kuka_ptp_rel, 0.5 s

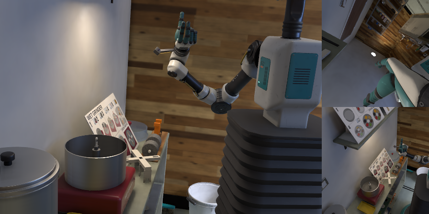R joints 13 37 122 -22 50 -69, 348 -184 659, 4 28 96, 2 96 -28, 96, tips 15 -12 123, 24 105 124, 6 106 125, -10 40 67, -21 39 60. Torso joints 359. Base. Camera 587 1172 692, -13 -96 -27, -99 11 8

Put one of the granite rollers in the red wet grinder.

PTP_REL {A1 -13.86, A2 -12.89, A3 6.03, A4 -10.73, A5 -28.74, A6 -18.32}
